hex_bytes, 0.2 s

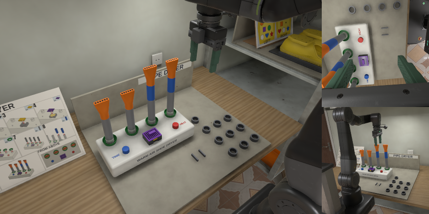R 135 325 620, 0 100 -1, 56 -1 -83, 80. Base. Camera 743, 0 63 77, 100 0 0

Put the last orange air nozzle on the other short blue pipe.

done
